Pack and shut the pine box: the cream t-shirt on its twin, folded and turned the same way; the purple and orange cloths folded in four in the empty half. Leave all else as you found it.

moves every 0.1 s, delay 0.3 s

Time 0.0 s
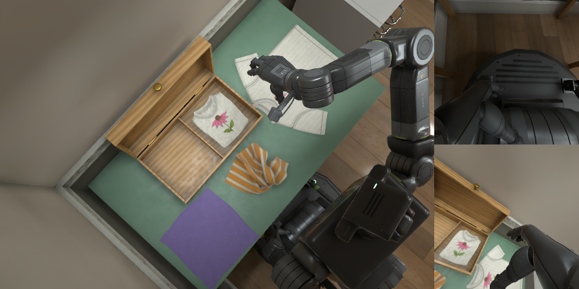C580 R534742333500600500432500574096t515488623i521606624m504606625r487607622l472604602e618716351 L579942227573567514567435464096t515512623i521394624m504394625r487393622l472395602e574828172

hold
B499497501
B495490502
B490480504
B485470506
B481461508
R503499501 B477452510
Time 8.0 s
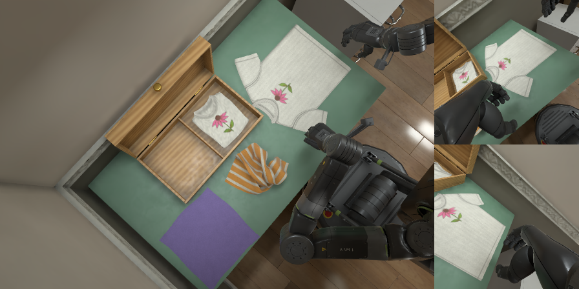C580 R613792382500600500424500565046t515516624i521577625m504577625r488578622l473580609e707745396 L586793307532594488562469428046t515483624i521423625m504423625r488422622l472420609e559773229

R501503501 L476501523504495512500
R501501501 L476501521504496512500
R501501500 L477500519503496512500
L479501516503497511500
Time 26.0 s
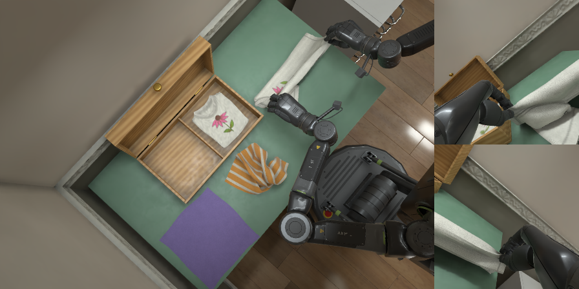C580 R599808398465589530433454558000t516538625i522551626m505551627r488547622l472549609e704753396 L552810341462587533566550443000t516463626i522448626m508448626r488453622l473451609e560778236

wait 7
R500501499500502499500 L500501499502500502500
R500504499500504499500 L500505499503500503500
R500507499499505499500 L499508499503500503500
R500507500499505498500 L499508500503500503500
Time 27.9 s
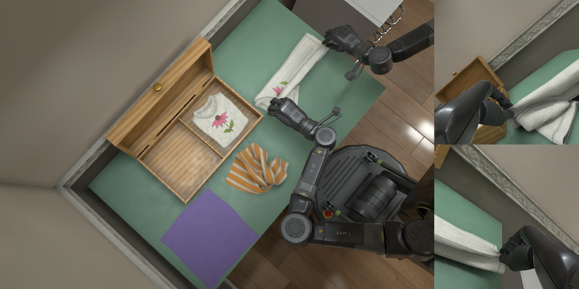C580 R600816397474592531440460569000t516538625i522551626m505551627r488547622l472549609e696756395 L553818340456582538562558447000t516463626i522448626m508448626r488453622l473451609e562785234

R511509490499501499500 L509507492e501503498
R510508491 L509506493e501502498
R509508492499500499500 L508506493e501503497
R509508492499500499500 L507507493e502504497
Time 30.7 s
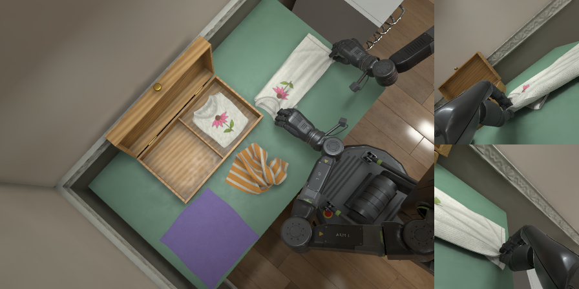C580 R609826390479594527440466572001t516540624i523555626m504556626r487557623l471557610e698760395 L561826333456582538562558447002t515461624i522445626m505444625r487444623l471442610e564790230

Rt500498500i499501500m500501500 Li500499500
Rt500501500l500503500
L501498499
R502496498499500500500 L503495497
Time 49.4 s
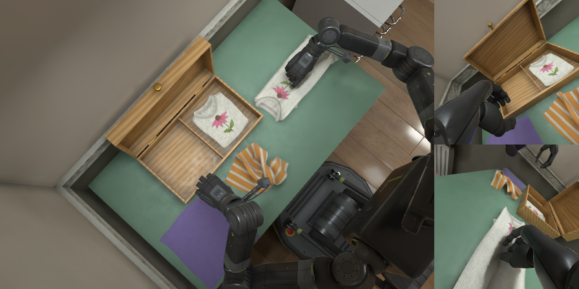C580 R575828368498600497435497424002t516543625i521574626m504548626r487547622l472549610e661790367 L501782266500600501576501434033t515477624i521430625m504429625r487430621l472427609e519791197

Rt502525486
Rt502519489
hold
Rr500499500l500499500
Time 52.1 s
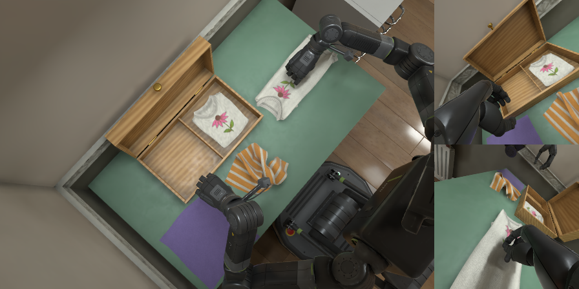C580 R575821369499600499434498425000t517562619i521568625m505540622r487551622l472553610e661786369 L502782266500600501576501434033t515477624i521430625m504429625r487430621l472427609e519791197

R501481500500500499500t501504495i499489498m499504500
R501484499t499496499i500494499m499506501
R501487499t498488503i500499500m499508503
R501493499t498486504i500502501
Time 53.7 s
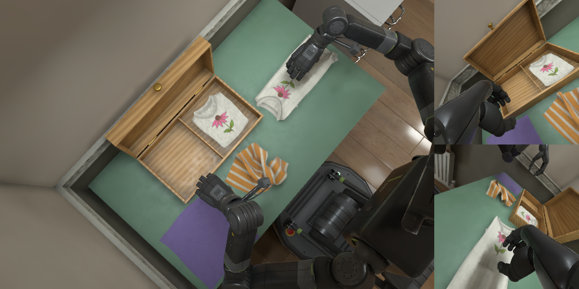C580 R575811369500600500434500424043t514517624i521576626m504575625r487575622l472576610e660782370 L501782266500600501576501434033t515477624i521430625m504429625r487430621l472427609e519791197

R501505500
R501505499499500500500l500501500
R501506499
R500506499499500501500
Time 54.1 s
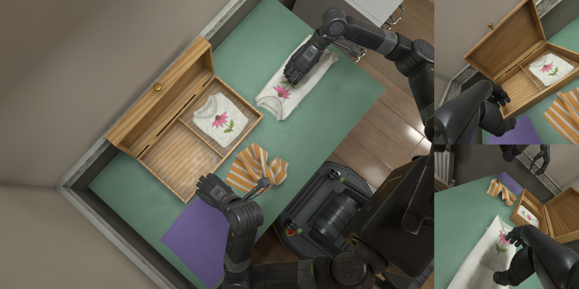C580 R575813369499600500434499425075t515502624i521592625m504592625r487592622l473593607e660783370 L502782266500600501576501434033t515477624i521430625m504429625r487430621l472427609e519791197

R500506499
R501506499
R501506500
R501506500500500501500
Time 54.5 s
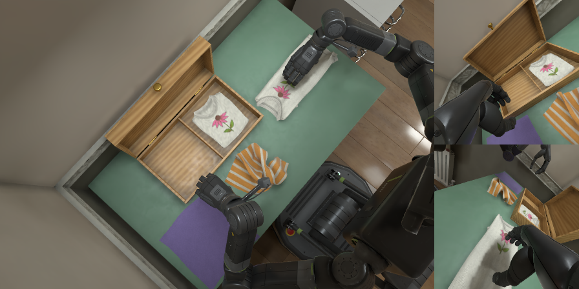C580 R575816369499600498434498425076t515501624i521592625m504592625r487593622l473594607e661785369 L502782266500600501576501434033t515477624i521430625m504429625r487430621l472427609e519791197

R501505500
R501505499
R501505499499500500500
R501505499
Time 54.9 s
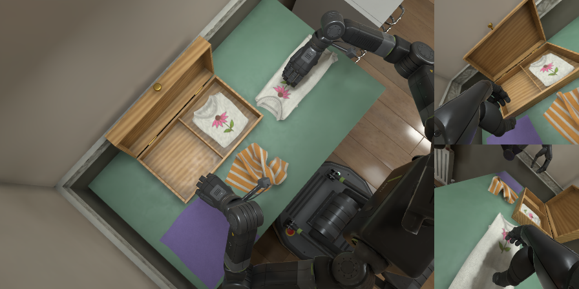C580 R575819369498600498434497425076t515501624i521592625m504592625r487593622l473594607e661786369 L502782266500600501576501434033t515477624i521430625m504429625r487430621l472427609e519791197

R500505500
R500504500500500501500
R501504500
R501503500
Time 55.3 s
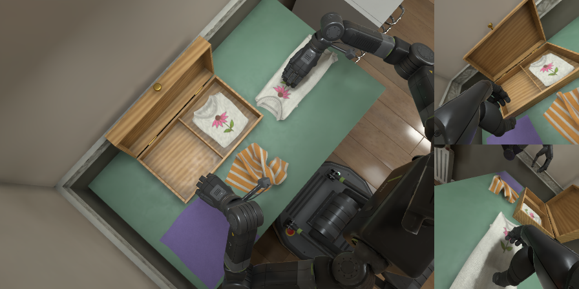C580 R575821368498600497435496425076t515501624i521592625m504592625r487593622l473594607e661787369 L502782266500600501576501434033t515477624i521430625m504429625r487430621l472427609e519791197

R501504499
R501506499
R501508499
R500508500
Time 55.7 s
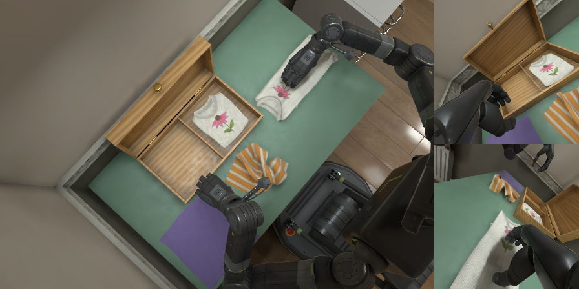C580 R575823369497600497435496425076t515501624i521592625m504592625r487593622l473594607e662788368 L502782266500600501576501434033t515477624i521430625m504429625r487430621l472427609e519791197

R500507499
R501506500
R501505500
R501503500
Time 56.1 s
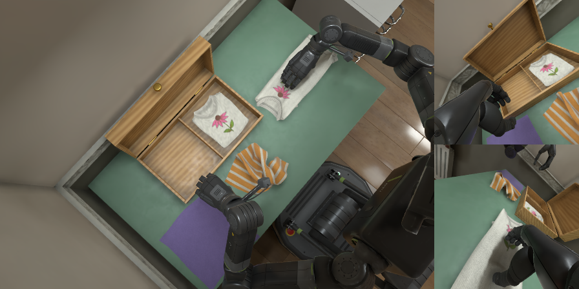C580 R575826369497600497435496425076t515501624i521592625m504592625r487593622l473594607e662789368 L502782266500600501576501434033t515477624i521430625m504429625r487430621l472427609e519791197

R501502499
hold
hold
Ri499500501
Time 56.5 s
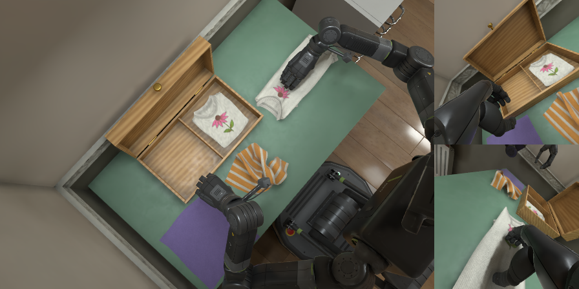C580 R575828369497600497435496424076t515501624i521592625m504593625r487593622l473594607e662790367 L502782266500600501576501434033t515477624i521430625m504429625r487430621l472427609e519791197

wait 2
Rt499500501m500500501
R501502500
hold
Ri500502500r500499500l500499501
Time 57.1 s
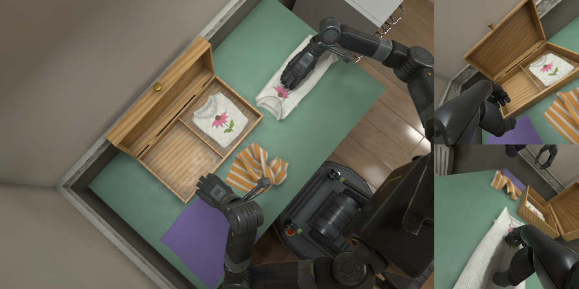C580 R575828368497600497435495424076t515501624i521592626m504592625r487593622l473594607e662790367 L502782266500600501576501434033t515477624i521430625m504429625r487430621l472427609e519791197

Rt500505500i500499500m500498500r500495500l500496502
Rt500512500i500495500m500497499
Rt501519500i500492501m500495500l500498501
Rt501515500i500493500m500495500r500498500l500499500
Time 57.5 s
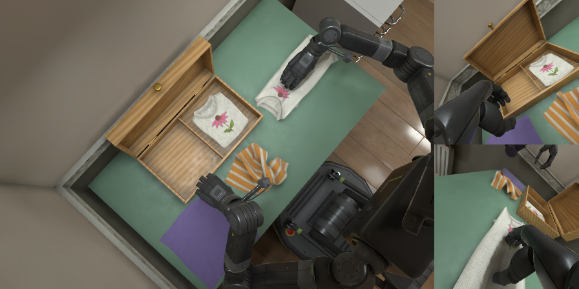C580 R575828369497600497435495424075t515502625i521592626m504592626r487591622l473592608e662790367 L502782266500600501576501434033t515477624i521430625m504429625r487430621l472427609e519791197

Rt501508499m500495500r500496500l500496500
Rt500502499i500495499m500494500r500494500l500494500
Rt500505499i500493500m500493500r500492500l499495499
Rt501518497i500486499m500489499r500493500l499495499
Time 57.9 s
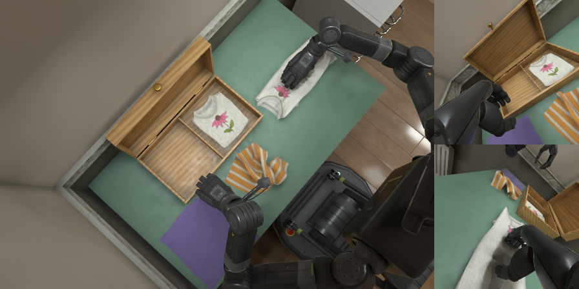C580 R575828369497600497435496424056t516516625i521587626m504587625r487587622l473586610e662790367 L501782266500600501576501434033t515477624i521430625m504429625r487430621l472427609e519791197

Rt502531492i500479497m500486498r500495500l500496499
Rt502529491i500479496m500486498r500494500l500494500
Rt501513496i500486498m500489499r500491500l500491500
Rt500498502i500494500r500489500l500490500
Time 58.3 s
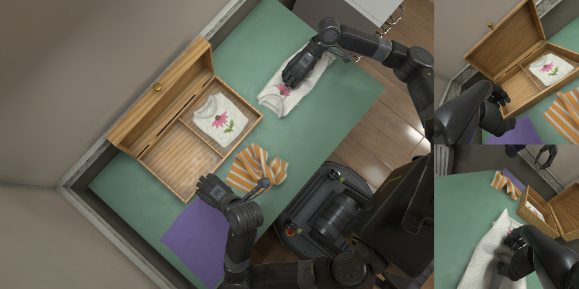C580 R575828368496600497435495424027t516533622i521575625m504576624r487578622l472580609e662790367 L501782266500600501576501434033t515477624i521430625m504429625r487430621l472427609e519791197

Rt499492504i500497500m500497501r500491500l500492500
Rt499492503i500498500m500497501r500493500l500494500
Rt499493502i500499500m500498501l500496500
Rt499494502i500500501m500499501l500497500
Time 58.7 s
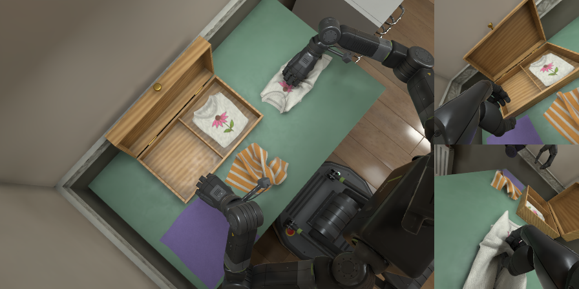C580 R575828368497600497435495424010t517541620i521565624m504566623r487567622l472568609e662790367 L501782266500600501576501434033t515477624i521430625m504429625r487430621l472427609e519791197

Rt500495502i500501501r500498499
Rt500496502
Rr500498500l500499500
Rr500498500l500498500
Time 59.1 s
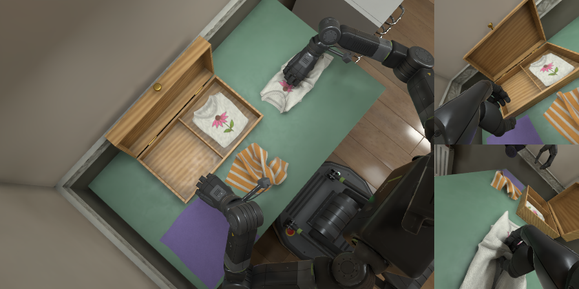C580 R575828368496600497435495424018t515532623i521565625m504565625r487563622l472564609e662790367 L501782266500600501576501434033t515477624i521430625m504429625r487430621l472427609e519791197

Rt500499500m500499500
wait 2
Rt500499500
hold
Rt501508498i500496500m500497500
Rt502521493i500489497m500493498
Rt503531487i499483495m500491497
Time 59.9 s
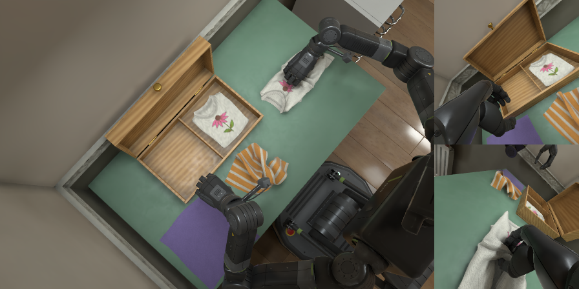C580 R575828368496600497435495424021t515530624i521565625m504565625r487561622l472562609e662790367 L501782266500600501576501434033t515477624i521430625m504429625r487430621l472427609e519791197

Rt503526487i499484494m500491497r500498500l500499500
Rt503522489l500498500
Rt503522489i500484494m501492497r500498500
Ri500483494m501491497r500498500l500498500
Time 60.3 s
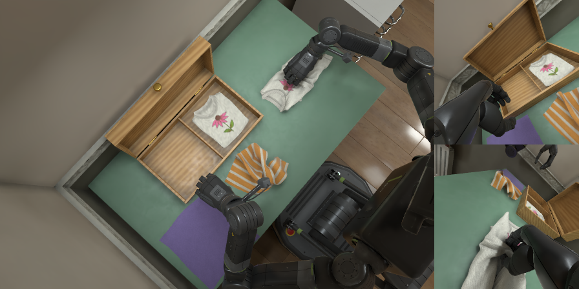C580 R575828368497600497435495424004t516542621i520561624m504561624r487560622l472562609e662790367 L501782266500600501576501434033t515477624i521430625m504429625r487430621l472427609e519791197

Rt503523488r500498500
Rt503523488m500490497r500498500
Rt503524488i499482494r500498500l500499500
hold
Rt503525487m501490496r500498500l500498500
Rt504526487i499481493m501489496r500498500
Rl500498500
Rr500498499
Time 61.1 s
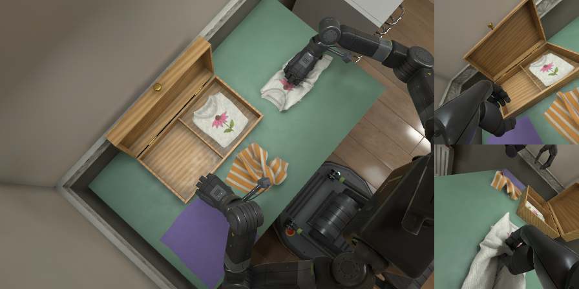C580 R575828368497600497435495424003t516542621i520561625m504559625r487556622l472557609e662790367 L501782266500600501576501434033t515477624i521430625m504429625r487430621l472427609e519791197

Rt504527486i501480492m501489496r500498499
Ri501480492l500499500
hold
Rr501498500
R502501500m501489495
R502498500i498480492
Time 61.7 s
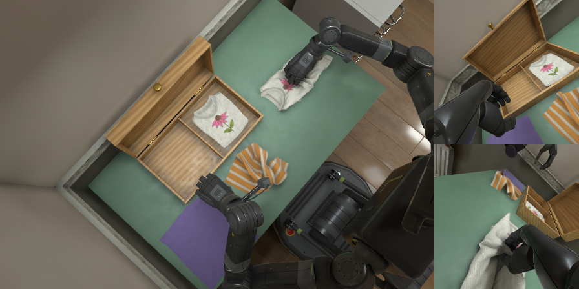C580 R575828368496600497435495424002t517542622i522560625m504558625r487555622l472555609e662790367 L501782266500600501576501434033t515477624i521430625m504429625r487430621l472427609e519791197

R502493500
R502488500501500499500t503528485
R501483500l501499500
R500481499501500499500e498489505
R500479499501500499500
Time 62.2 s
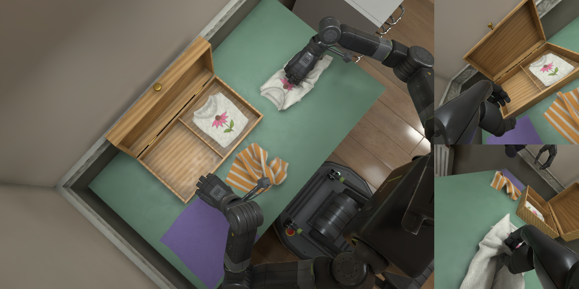C580 R575827369497600497435496425002t517542622i523560626m504558625r488554622l472555609e662789368 L501782266500600500576500434033t515477624i521430625m504429625r487430621l472427609e519791197

R501480499501500499500m500488495
R501480499501500499500
R500481499r500499500
R500483499501500499500i497479492
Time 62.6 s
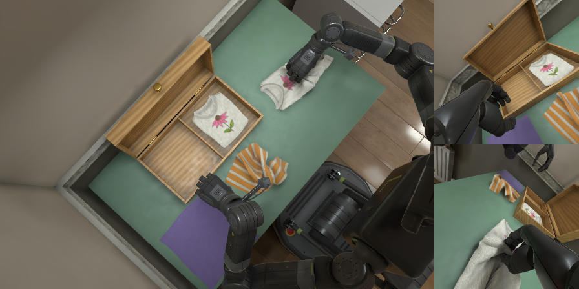C580 R575819369499600498435498424002t517542622i523560626m504558625r488553622l473554609e661785369 L502782266500600500576501434033t515477624i521430625m504429625r487430621l472427609e519791197

R500485499t503529485
R501489500i497479491r500499500l500499500
hold
R501498500i499478491m501488495r500499500
